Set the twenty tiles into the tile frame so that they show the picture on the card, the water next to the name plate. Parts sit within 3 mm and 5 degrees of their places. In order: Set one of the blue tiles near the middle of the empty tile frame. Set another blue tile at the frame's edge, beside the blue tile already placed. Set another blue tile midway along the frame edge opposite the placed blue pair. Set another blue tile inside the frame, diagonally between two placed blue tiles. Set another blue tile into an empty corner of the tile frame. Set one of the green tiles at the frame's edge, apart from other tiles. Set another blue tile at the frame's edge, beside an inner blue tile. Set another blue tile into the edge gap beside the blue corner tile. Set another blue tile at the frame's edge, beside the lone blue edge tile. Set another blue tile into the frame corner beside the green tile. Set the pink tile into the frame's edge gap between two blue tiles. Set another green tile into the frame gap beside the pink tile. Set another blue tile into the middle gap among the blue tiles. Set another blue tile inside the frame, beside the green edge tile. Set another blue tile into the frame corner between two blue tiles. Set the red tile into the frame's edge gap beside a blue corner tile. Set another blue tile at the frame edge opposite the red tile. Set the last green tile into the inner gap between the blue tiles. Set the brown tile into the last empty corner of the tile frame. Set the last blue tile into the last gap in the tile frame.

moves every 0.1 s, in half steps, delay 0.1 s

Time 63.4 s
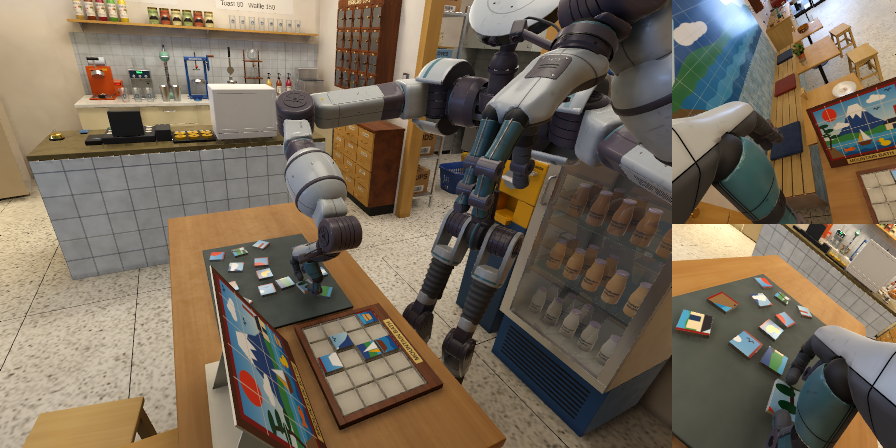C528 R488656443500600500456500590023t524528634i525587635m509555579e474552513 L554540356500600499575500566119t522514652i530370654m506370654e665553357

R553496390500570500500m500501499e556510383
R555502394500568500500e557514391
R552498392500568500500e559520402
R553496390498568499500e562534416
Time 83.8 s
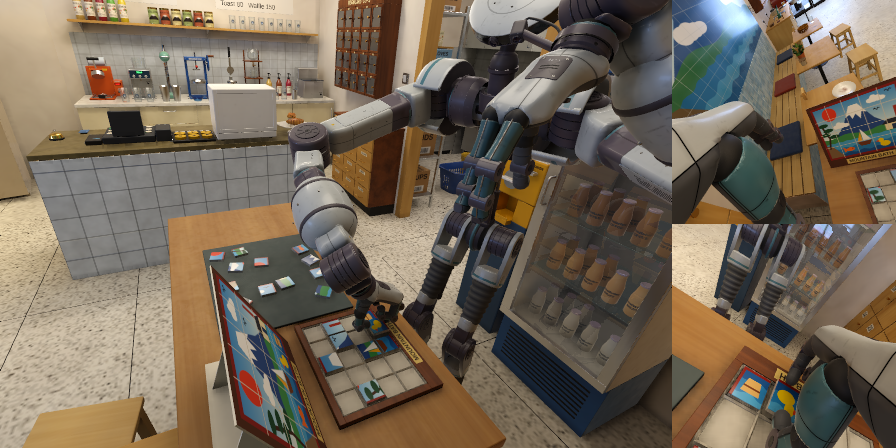C528 R532659415500600500592500540023t525528634i525586635m509555579e484571501 L554540356500600500575500566119t522514652i530370654m506370654e666553357

R500510500
R500512500
R498508499
R500508500
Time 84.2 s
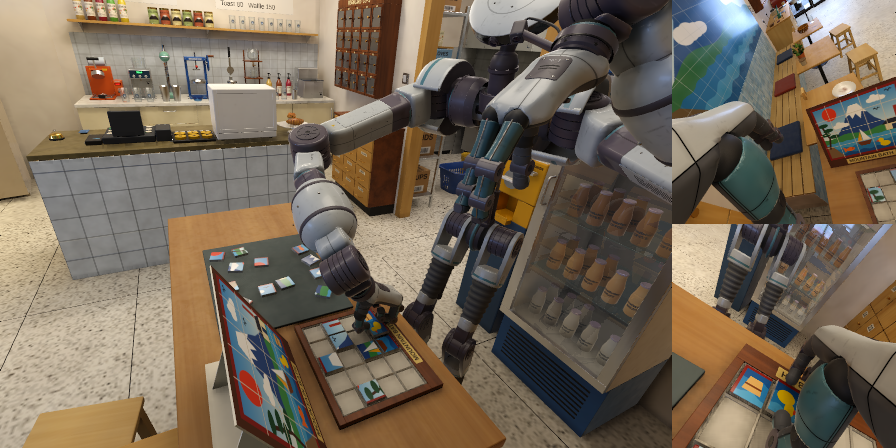C528 R532661415500600500592500540023t525528634i525586635m509555579e485572501 L554540356500600500575500566119t522514652i530370654m506370654e666553357

R500508500
R500506500
R500504500t500510497i502490497m500501499
R500504500t500503499i501496499m500501500
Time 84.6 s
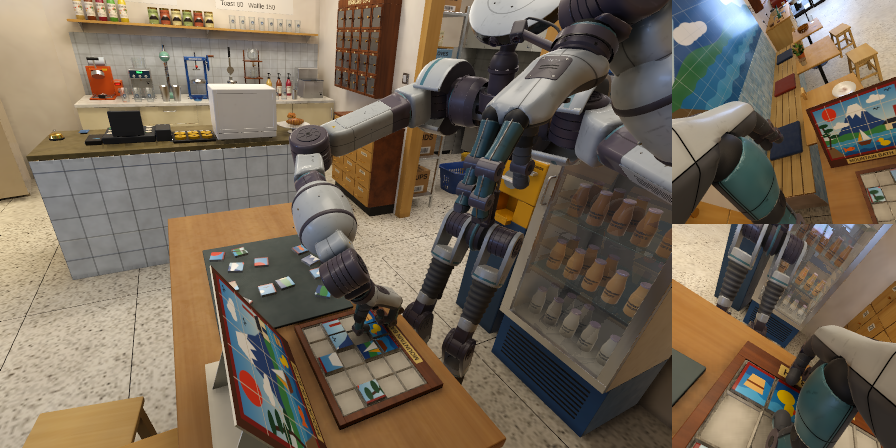C528 R532662415500600500592500540023t525528634i525586635m509555579e485573500 L554540356500600499575500566119t522514652i530370654m506370654e666553357

Rt500499500i500501500m500499500
R500502500m500499501
Rt500498500i499501500
Rt500498500i499502500
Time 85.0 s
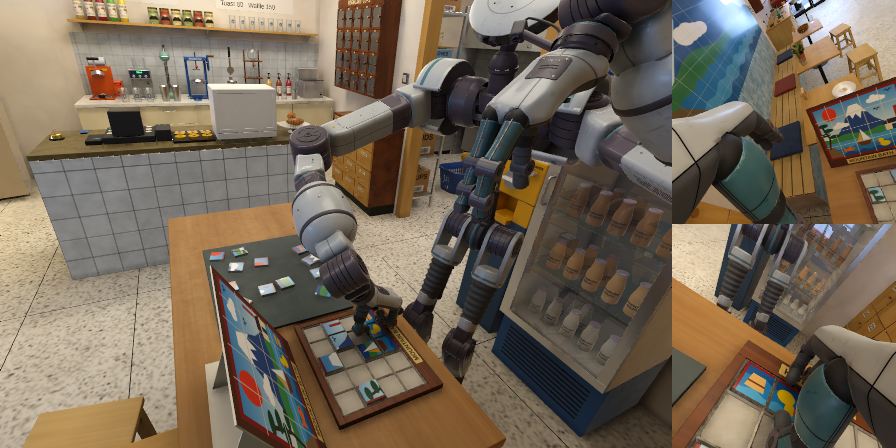C528 R532663415500600500592500540024t524527634i525587635m509555579e485573500 L554540356500600500575500566119t522514652i530370654m506370654e666553357

Rt500496500i499504500
Ri499505500
Rt500498500i499504500m500500502
R500498500
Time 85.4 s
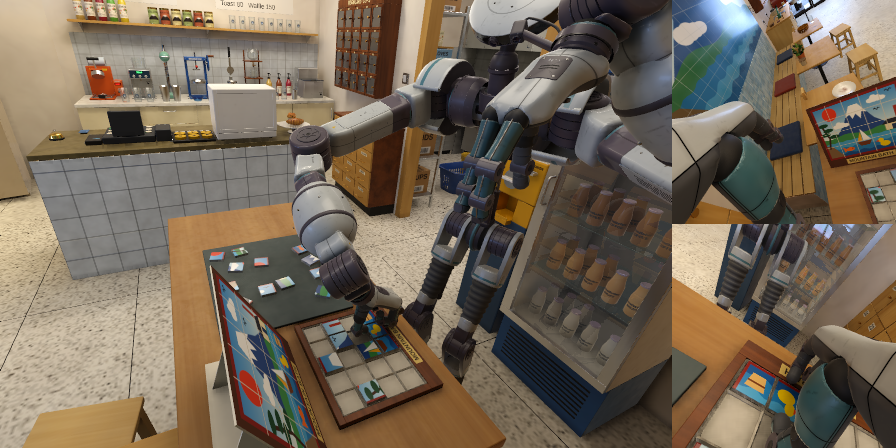C528 R532663415500600500592500540030t524523634i525591635m509555580e485573500 L554540356500600500575500566119t522514652i530370654m506370654e666553357

R500490500i500502500m500500502
R499482502t500501500i500501500m500500503
R493480510i500499500m500499507
R485484521500498500500i500499500m500500507
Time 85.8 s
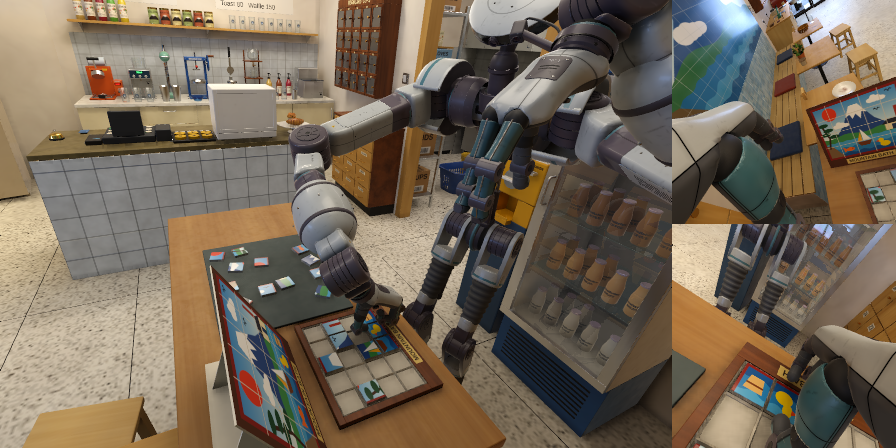C528 R532660415500600500592500540030t524523634i524593635m509555583e484571502 L554540356500600500575500566119t522514652i530370654m506370654e666553357

R473482542m500500507
R460478560500496500500m500500505
R444482583500496500500t500500499
R436490597501496498500
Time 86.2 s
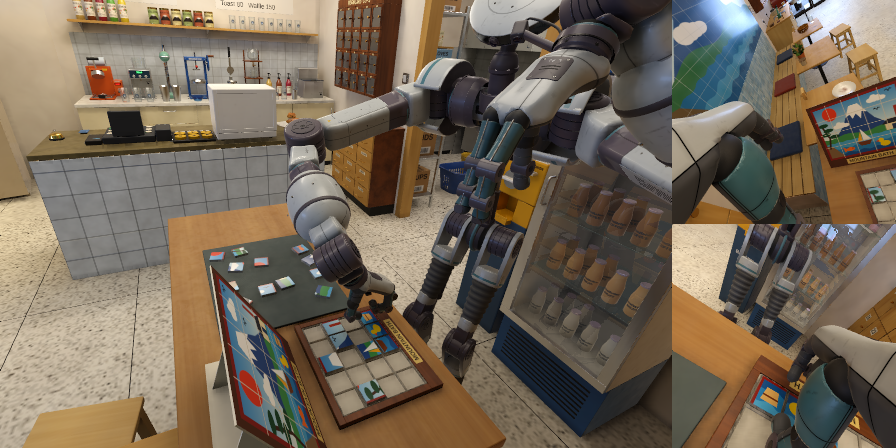C528 R525656425499600499591501542029t524524634i524592635m509554592e477568514 L554540356500600500575500566119t522514652i530370654m506370654e666553357

R433496605501496498500
R432498604501496498500
R432500604503494500500e475478598
R432502604503494500500e480478594
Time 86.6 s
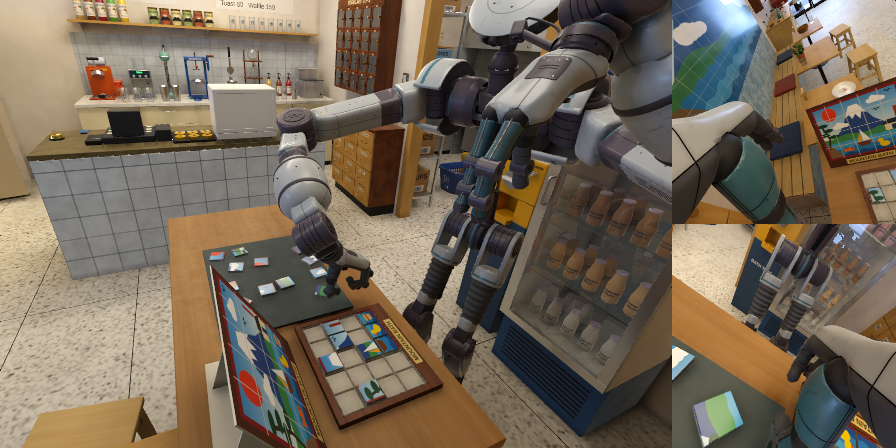C528 R511655448500600499590501544029t524524633i524592635m509554592e470564536 L554540356500600500575500566119t522514652i530370654m506370654e666553357

R435506599e485482590
R439510594503496500500
R449514576
R462516557500496500500
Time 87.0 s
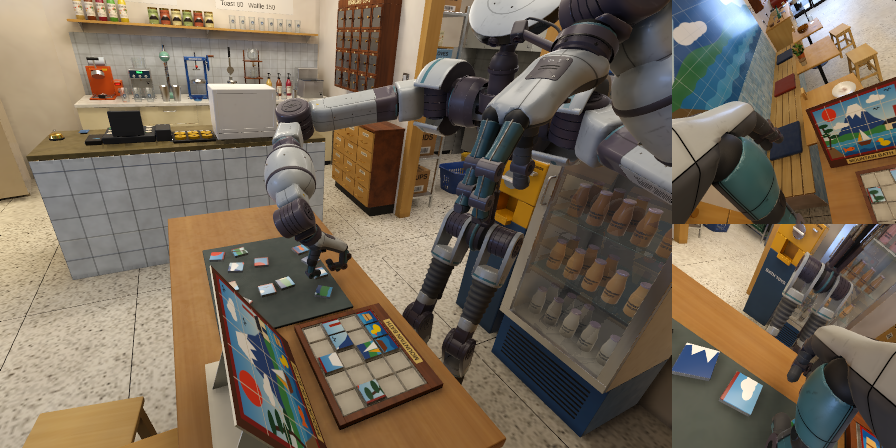C528 R496657470500600499588500547029t524524633i524592635m509554592e468561554 L554540356500600500575500566119t522514652i530370654m506370654e666553357

R477514535
R487508518
R495504507
hold
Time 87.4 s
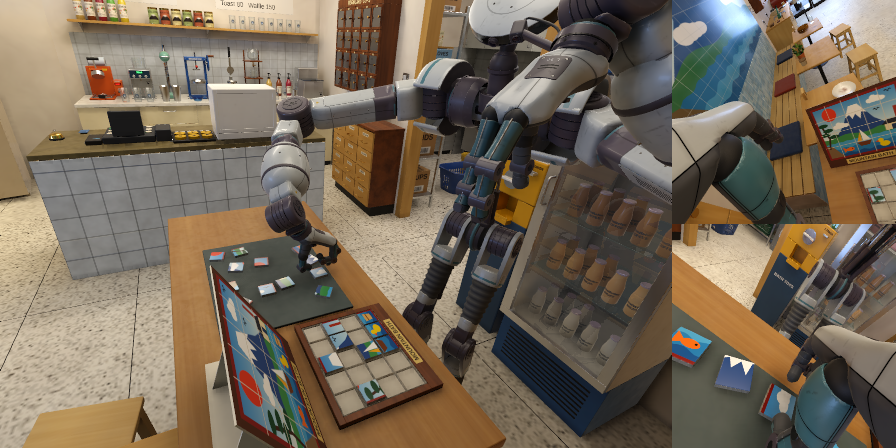C528 R492659475500600499587500549029t524524633i524592635m509554592e468562559 L554540356500600499575500566119t522514652i530370654m506370654e666553357

hold
R500500500
R500502500
R500510500
R500516500
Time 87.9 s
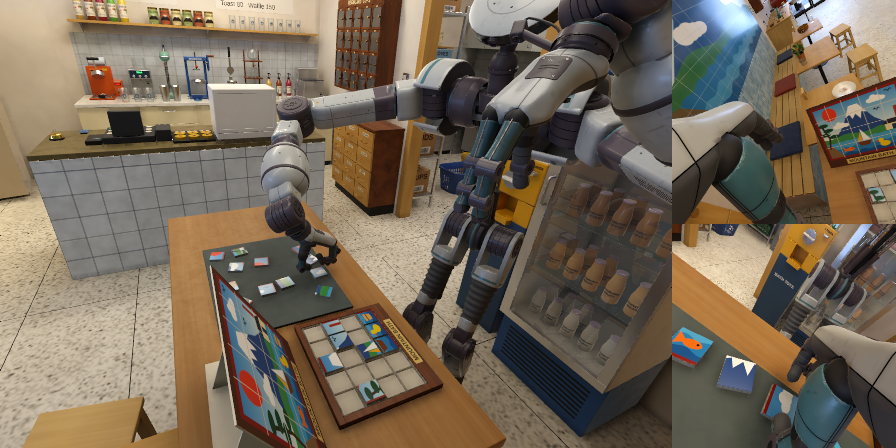C528 R492659475500600499587500549029t524524633i524592635m509554592e468562559 L554540356500600499575500566119t522514652i530370654m506370654e666553357

R500518500
R501514498t500501500i500499500
R500510500t500505500i501496500
R500506500
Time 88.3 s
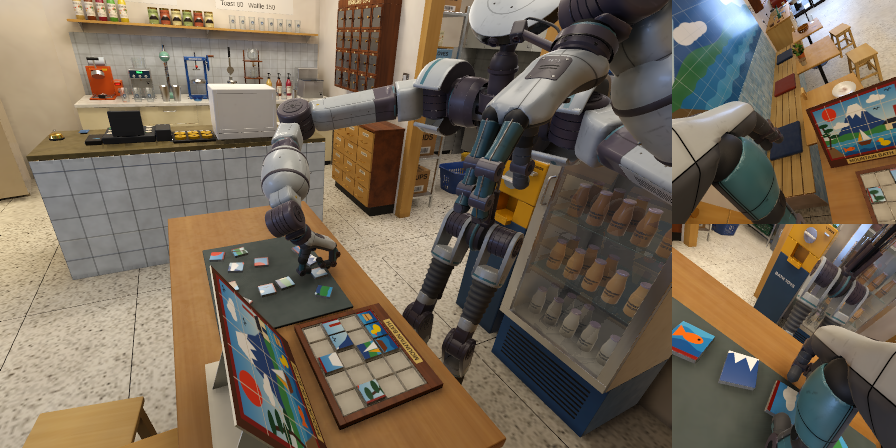C528 R493663475500600500587500549028t524524633i524592635m509554592e469564558 L554540356500600499575500566119t522514652i530370654m506370654e666553357

R500504500t500505500i501495500
Rt500498500i500495500
Rt500498500i500499500
Rt500502499i500497498m500500499
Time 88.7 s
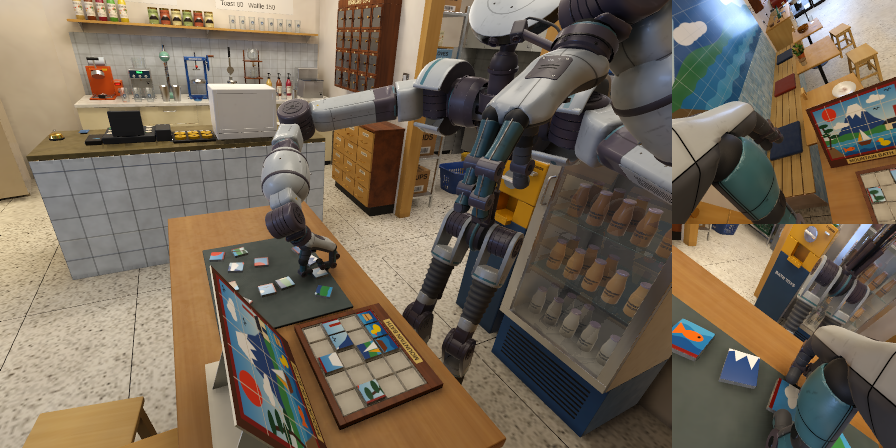C528 R493664475500600499587500549023t524527633i525587636m509554592e469564558 L554540356500600499575500566119t522514652i530370654m506370654e666553357

Rm500500498
Rt500504499i500497499m500500497
Rt500504499i501495499m500500497
Rm500500497
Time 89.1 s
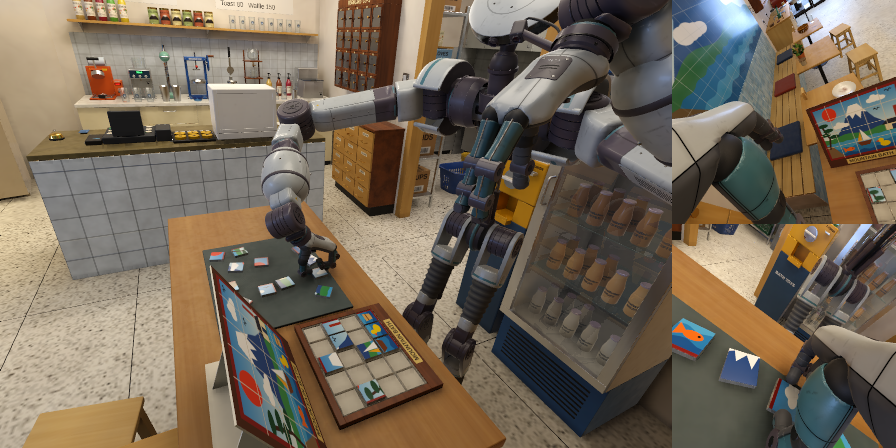C528 R493664475500600499587500549022t524528633i525587635m509554589e469564558 L554540356500600500575500566119t522514652i530370654m506370654e666553357

Rt500505499i501494499m500500497
Ri501493498m500500497
hold
Rt500507498i501492498m500501498
hold
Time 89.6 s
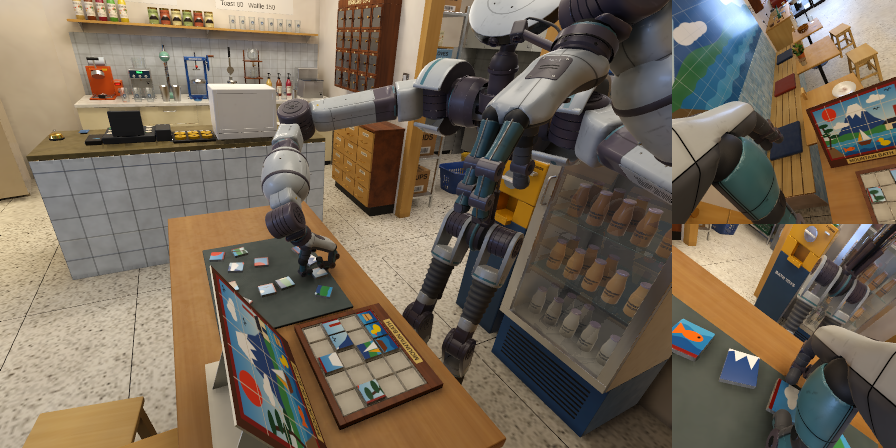C528 R493663475500600499587500549023t524528634i525587635m509555585e469564558 L554540356500600500575500566119t522514652i530370654m506370654e666553357

R500500500t500509497i501491497m500501498
R500490500
R500478497t501510497i502490496m500500498
R499476487500494500500
R502482477503486500500t501511497i502488496m500500498
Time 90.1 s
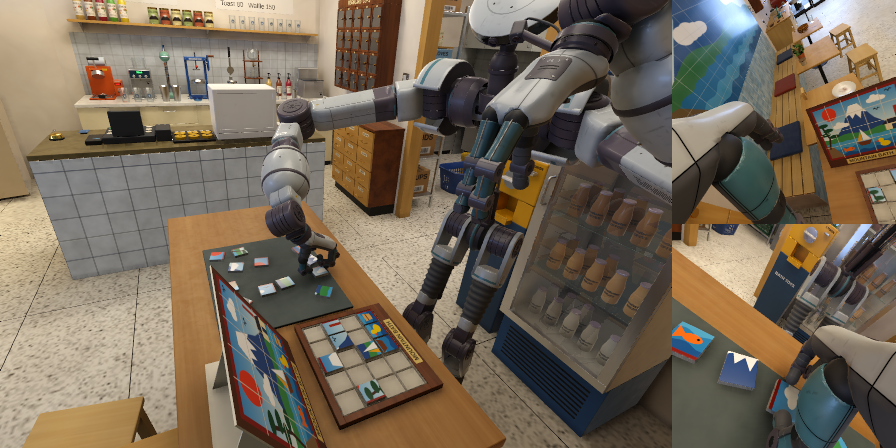C528 R492660474500600499587501550023t524528634i526587635m509555583e468562557 L554540356500600499575500566119t522514652i530370654m506370654e666553357

R505484455503474500500
R504480432500464500500t501513496i502487496m500500498
R505482410500452500500e509488384
R507488397500444500500
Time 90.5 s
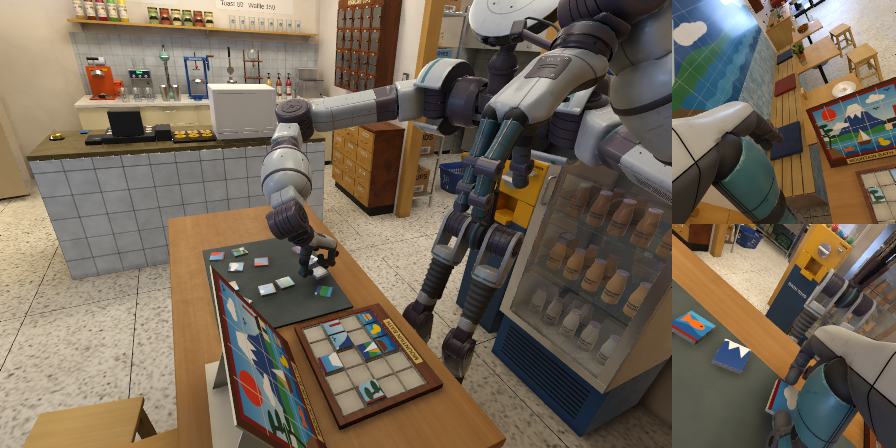C528 R493656461501600500571500570023t524528634i526586636m509555581e469561540 L554540356500600499575500566119t522514652i530370654m506370654e665553357

R510494389500440503500t501514495i501487494m500501498
R510496389500438503500
R508496388499438502500
R509498391499438502500e551472369
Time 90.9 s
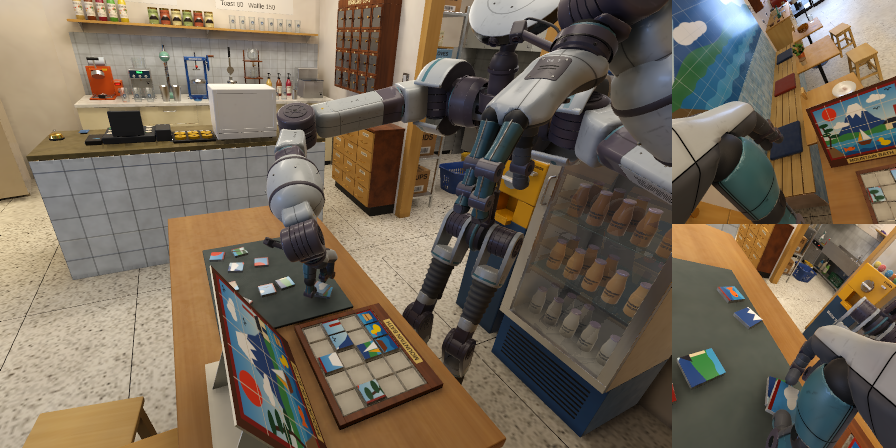C528 R495655441501600500538499592023t524528634i525586636m509556579e477560511 L554540356500600499575500566119t522514652i530370654m506370654e665553357

R509500391499438502500e558460370
R507498390498440503500e562468382
R508506395498442503500
R506512401498444503500
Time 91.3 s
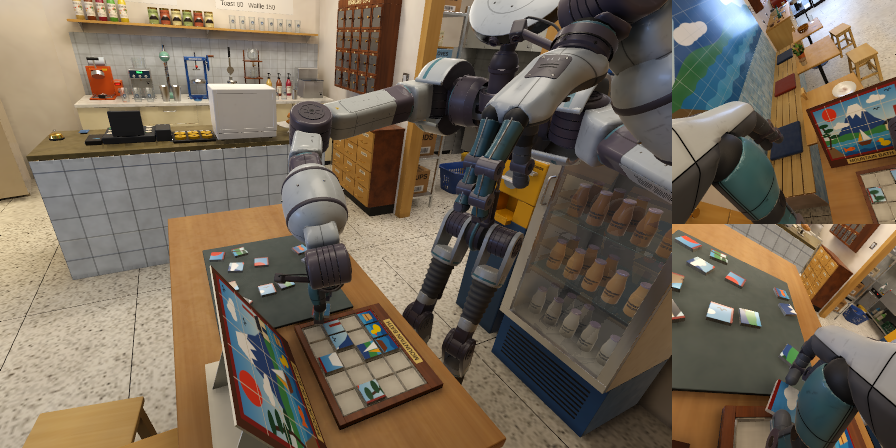C528 R497655417502600500494500600023t524528634i525586636m509556579e490555486 L555540356500600500575500566119t522514652i530370654m506370654e666553357

R504514417499454502500
R505516437499464502500
R503514461498476503500
R501508478498486503500
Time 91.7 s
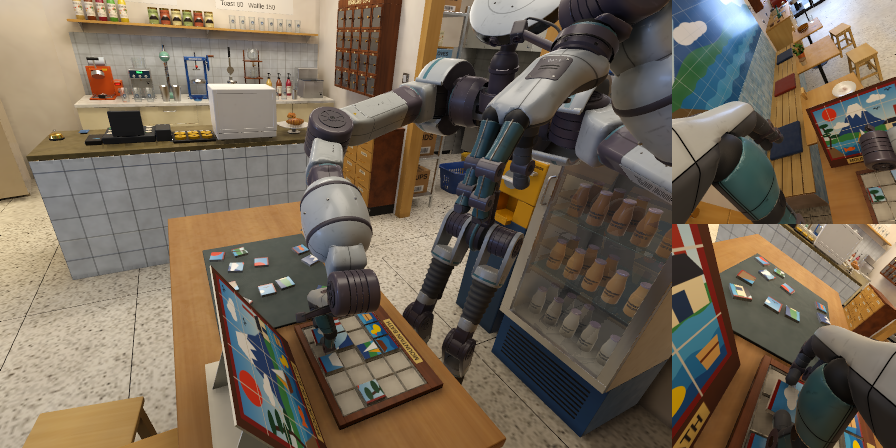C528 R498658401501600501464499593023t524528634i525586636m509556579e499556474 L554540356500600500575500566119t522514652i530370654m506370654e666553357

R499502492
hold
R500502500497500500500
hold
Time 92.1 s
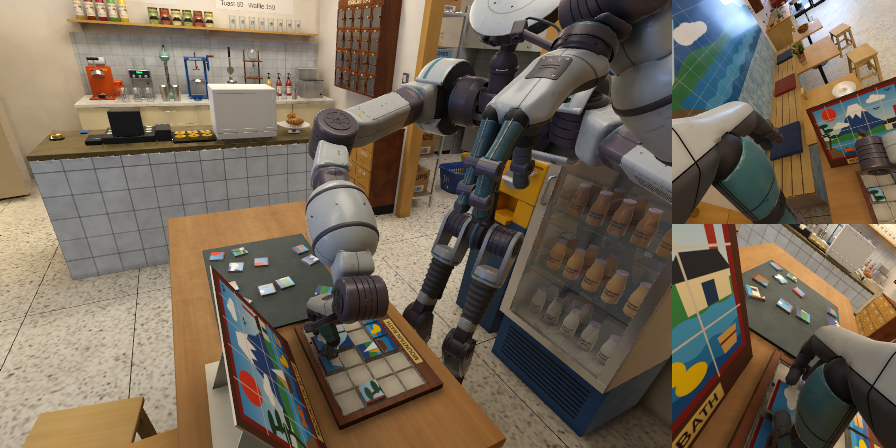C528 R498659399500600500460500592023t524528634i525586636m509556579e500556473 L554540356500600499575500566119t522514652i530370654m506370654e666553357

hold
R499506502
R499512502500498500500
R499512502
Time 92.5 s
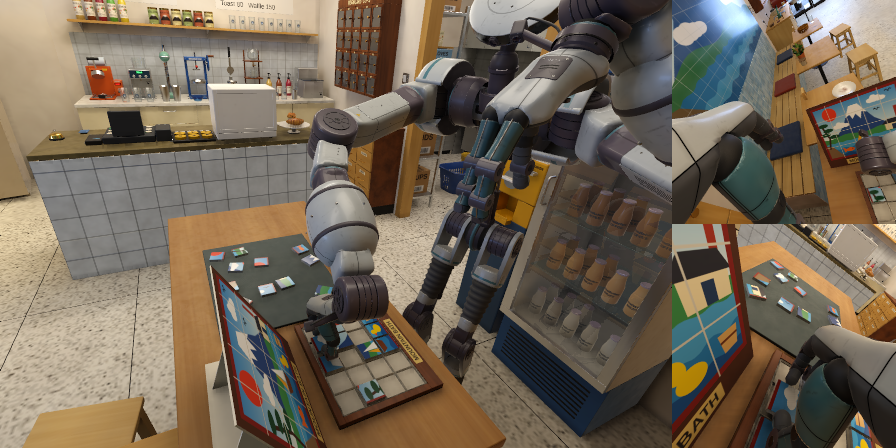C528 R497660399500600500460500592023t524528634i525586636m509556579e500557474 L554540356500600499575500566119t522514652i530370654m506370654e666553357

R500508500
R500506500
Rt501511496i502490496
R500502500t500504499i500496499
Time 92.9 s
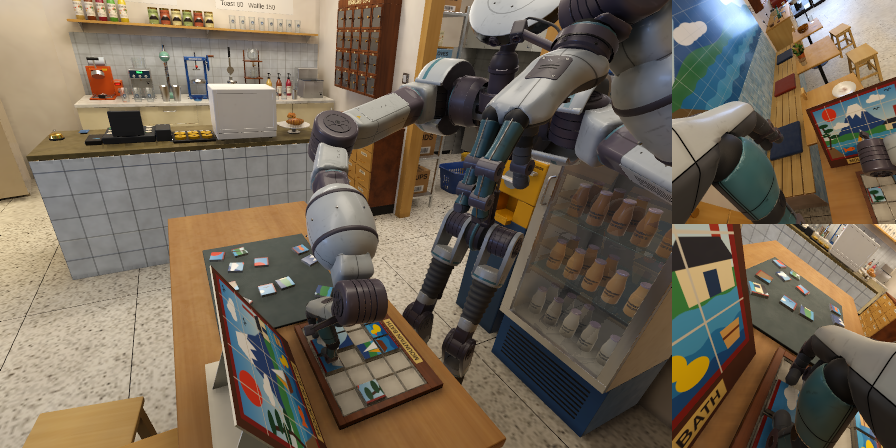C528 R497662400500600500459500591023t524528634i525586636m509556579e500558473 L554540356500600499575500566119t522514652i530370654m506370654e666553357

Rt500499500i500501500
R500502500
Rt500498500i500502500
Rt500497500i500504500m500499503
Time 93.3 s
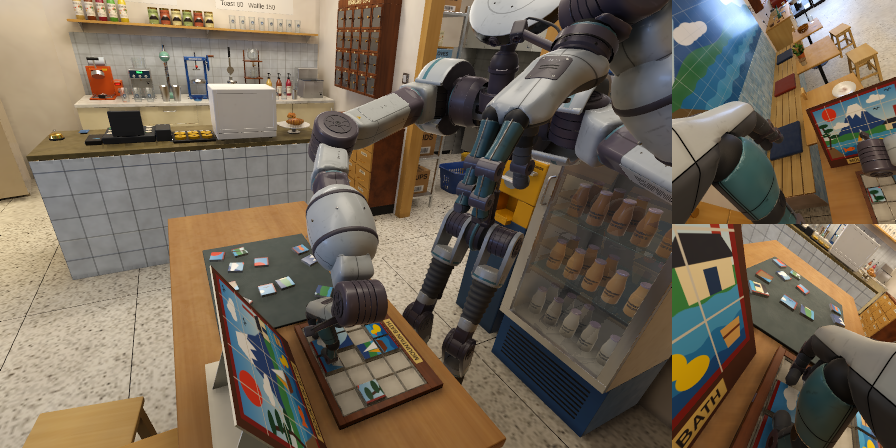C528 R497662400500600500459500591024t524527634i525587636m509556579e500558473 L554540356500600499575500566119t522514652i530370654m506370654e666553357

Rt500496500i499505499m500499507
Rt500498499m500500507
Rm500500508
R500494500m500500507
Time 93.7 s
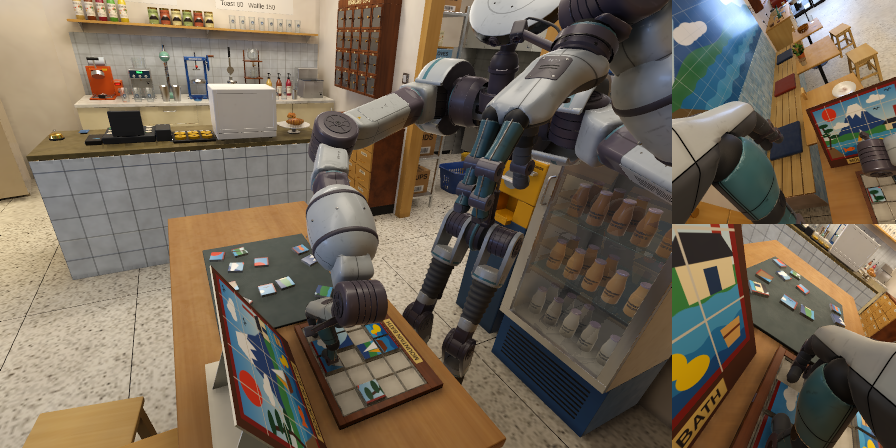C528 R497662400500600500459500591030t524524633i524592635m509555587e500558473 L554540356500600500575500566119t522514652i530370654m506370654e666553357

R499486502m500499506
R493484510
R485484524
R473484545500504500500
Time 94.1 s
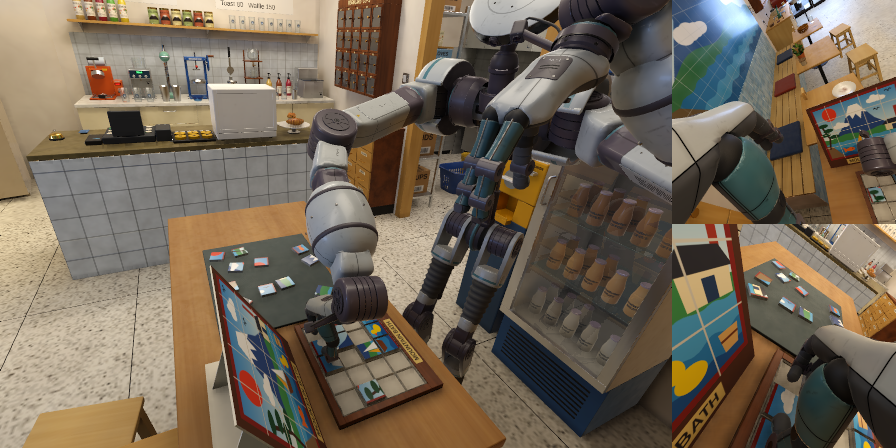C528 R497659401500600499459500591029t524524633i524592635m509554593e498555476 L555540356500600500575500566119t522514652i530370654m506370654e666553357

R459480564500506500500
R446484587501506498500
R437490603501508498500
R434496610501508498500
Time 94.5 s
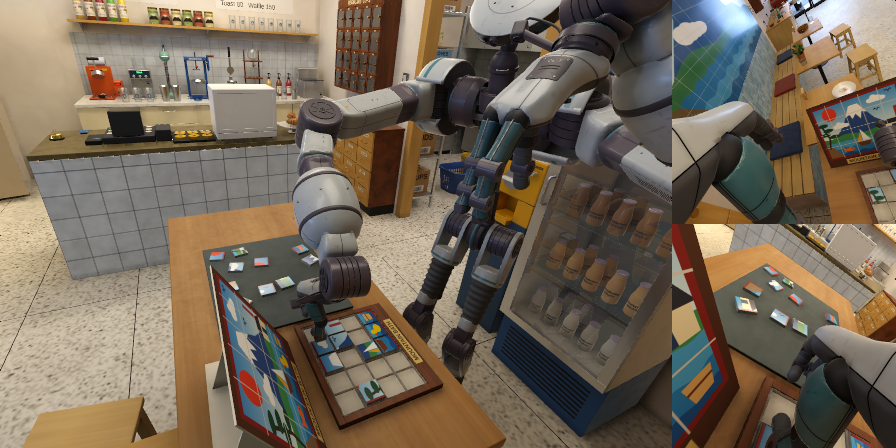C528 R487656416500600499463501593029t524524633i524592635m509554593e485551492 L554540356500600500575500566119t522514652i530370654m506370654e666553357

R434496610501508498500
R435498609503508500500e451478593
R435500609503508500500e459478593
R435500609501508498500
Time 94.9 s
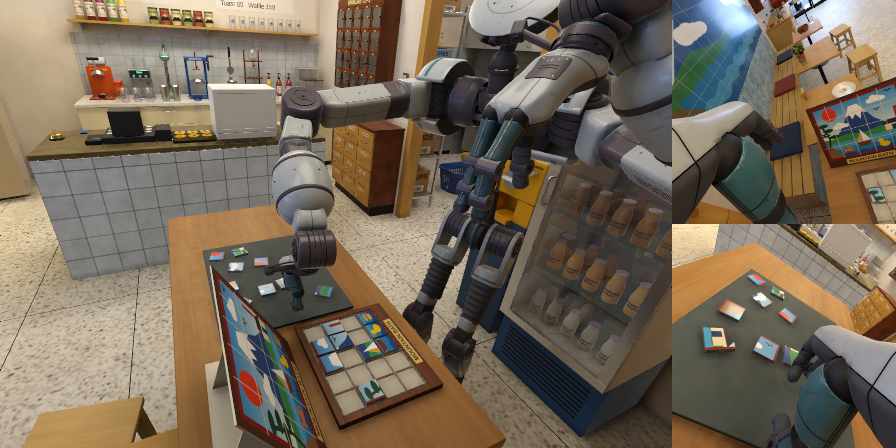C528 R472656443500600500469500595029t524524633i524592635m509554593e474546513 L554540356500600500575500566119t522514652i530370654m506370654e666554357

R433496609500508500500
R435500613503508500500
R434502610503508500500
R437504603500508500500
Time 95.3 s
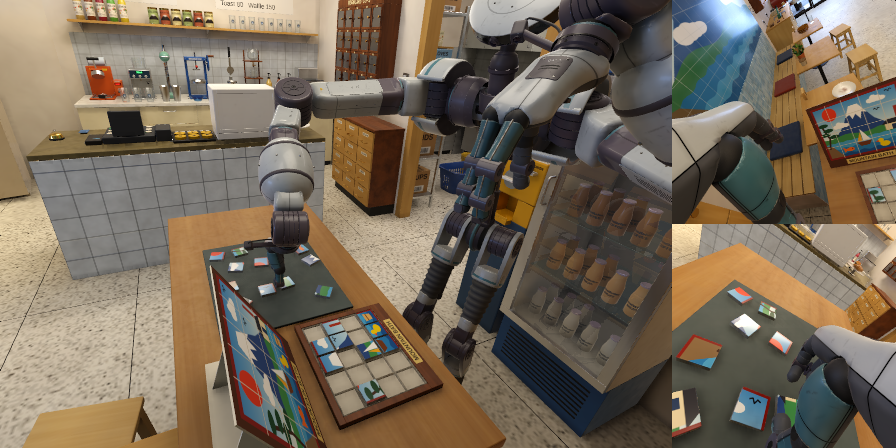C528 R457655467500600500475500597029t524524633i524592635m509554593e468543535 L554540356500600500575500566119t522514652i530370654m506370654e666553357

R443510594500508500500e489490581
R452516579502508501500e494494560
R464516561
R478514538500502500500
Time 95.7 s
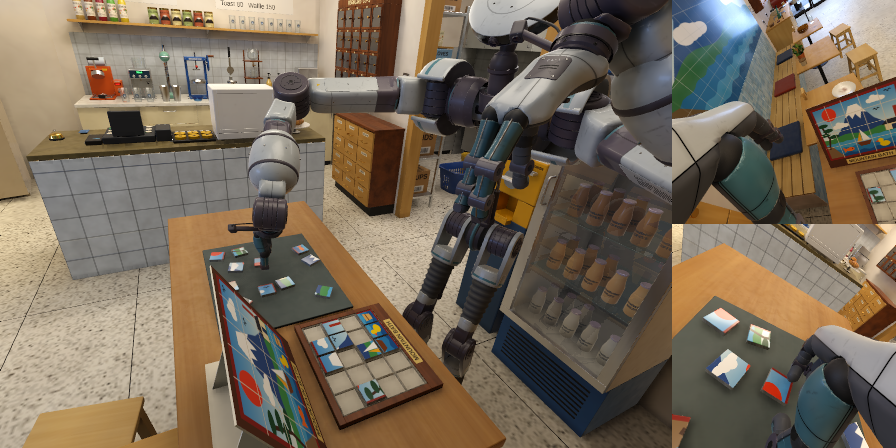C528 R447658484500600500479500598029t524524633i524592635m509554593e466543549 L554540356500600499575500566119t522514652i530370654m506370654e666553357

R489508519500502500500
R495502507
R499500502
hold
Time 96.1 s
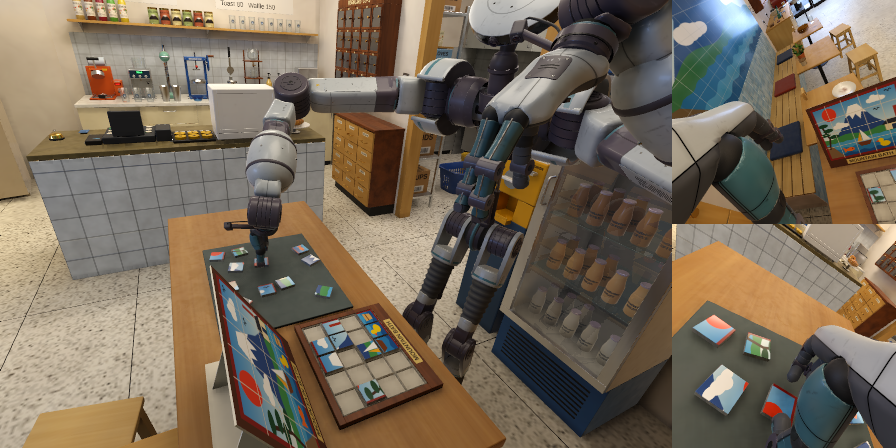C528 R445659487500600500480500598029t524524633i524592635m509554593e466543551 L554540356500600500575500566119t522514652i530370654m506370654e666553357

hold
R500510500
R500518500
R500518500
R498512499t500502500i500498500
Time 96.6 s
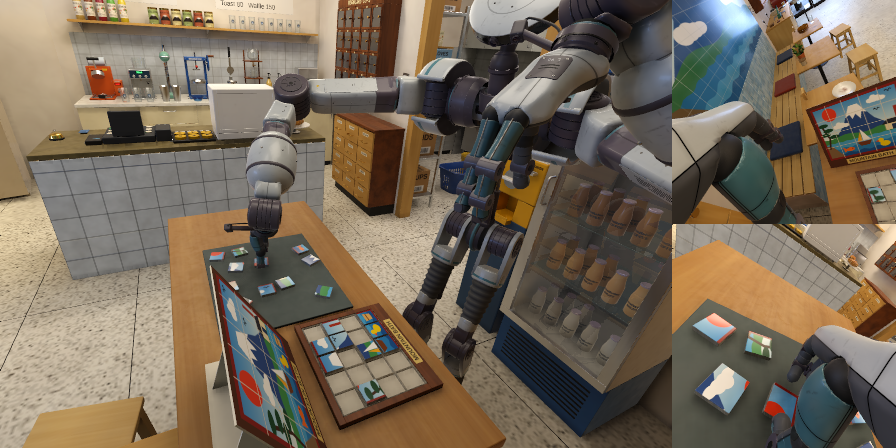C528 R445661487500600500480500598029t524524633i524592635m509554593e466545550 L554540356500600500575500566119t522514652i530370654m506370654e666553357

R500510500t500505500i501495500
R502510501
Rt500505500i501495500
Rt500499500i501495500
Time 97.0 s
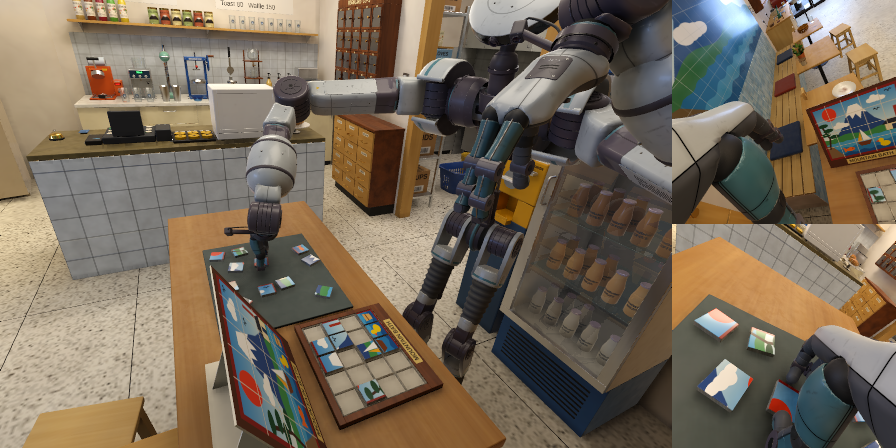C528 R445663487500600500480500598023t524528633i525588635m509554593e466546550 L554540356500600499575500566119t522514652i530370654m506370654e666553357

Rt500500499i500498499
Rt500505498i500494498m500500497
Rt501511497i501491496m500499496
Rt501513497i502489496
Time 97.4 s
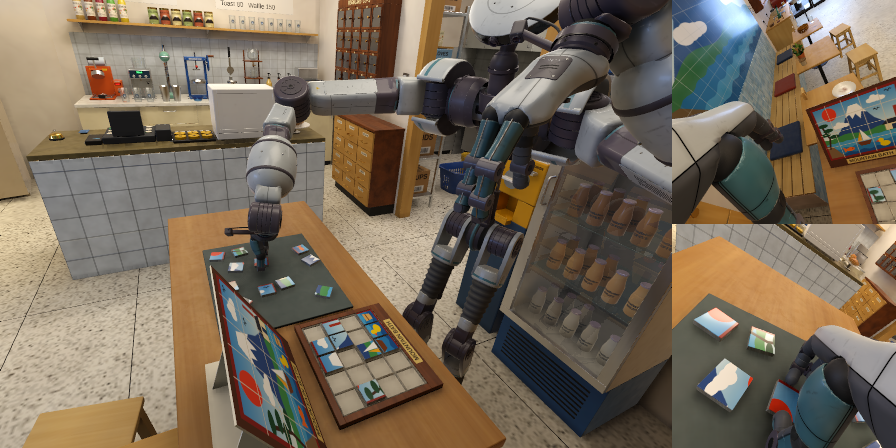C528 R445663487500600500480500598023t524527633i525586635m509554591e466546550 L554540356500600500575500566119t522514652i530370654m506370654e666553357

R500498500t501514496i502487495m500500496
R500488500m500500496
R501478498500502500500m500500496
R507478490500508500500m500500496
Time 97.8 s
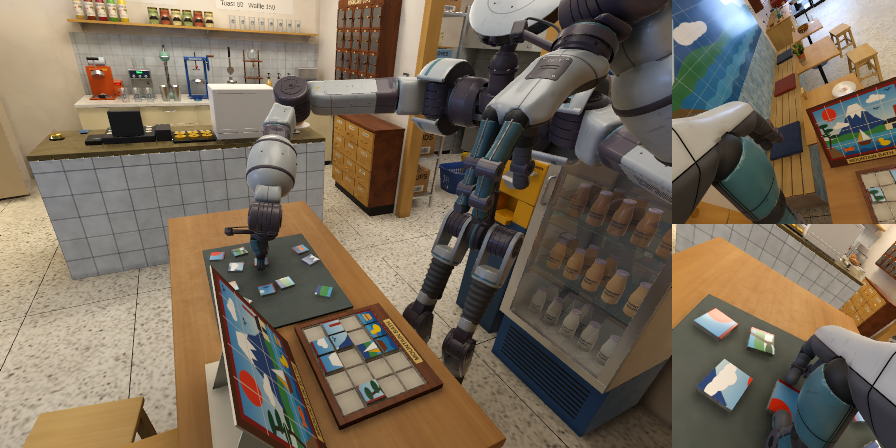C528 R445662487500600500480500598022t524528634i525586635m509554586e466544551 L554540356500600500575500566119t522514652i530370654m506370654e666553357

R518482481500516500500
R533482464500528500500m500500496
R547480447500540500500e504504453
R561484431503554500500
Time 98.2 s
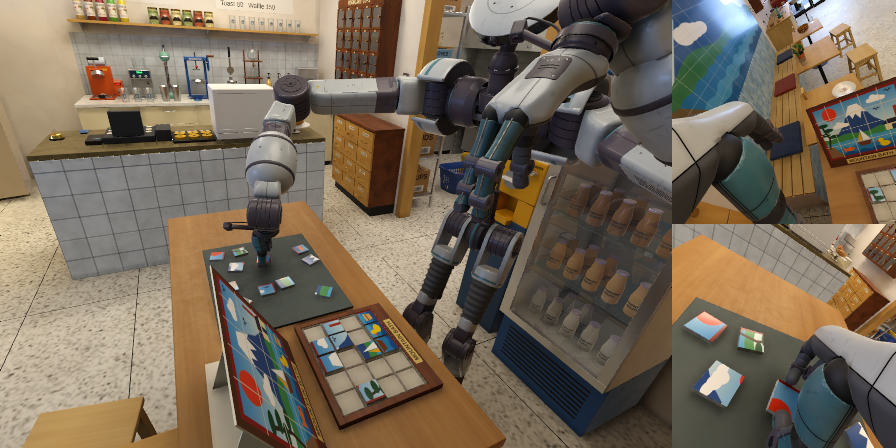C528 R452657480500600499501501600022t524528634i525586635m509554581e467545545 L554540356500600499575500566119t522514652i530370654m506370654e666553357

R571490418501564498500m500501498
R574496410501566498500
R570498408500568500500
R570498408500568500500e515526444
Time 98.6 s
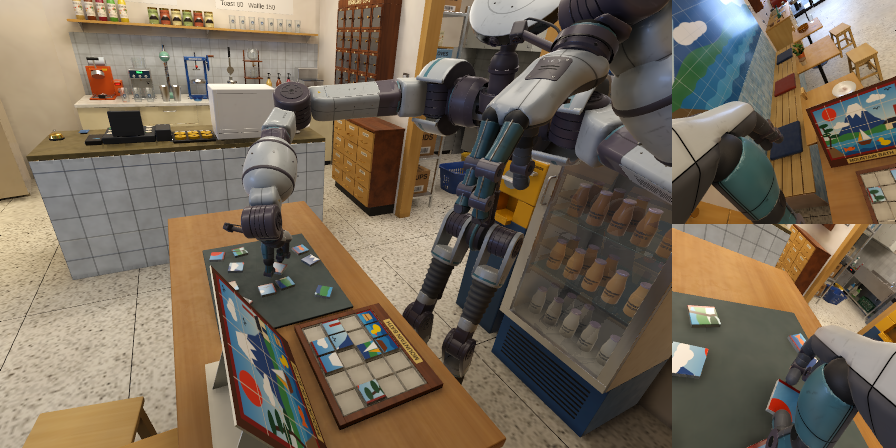C528 R467655461499600500547500588023t524528634i525586635m509555579e469551531 L554540356500600499575500566119t522514652i530370654m506370654e666553357

R567500408498568499500e515524452
R564498406498568499500e514524459
R563498405498570499500e513526465
R561500403498570499500e511524471
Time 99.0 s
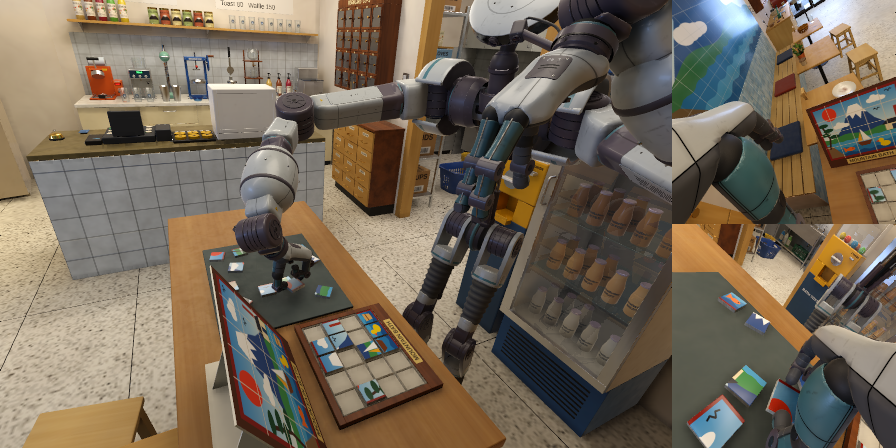C528 R479655444499600501581500559023t524528634i525586635m509555579e472556521 L554540356500600499575500566119t522514652i530370654m506370654e666553357

R558500401496568499500e511520474
R555498402496568499500
R554496399496570499500
R552500399497570500500
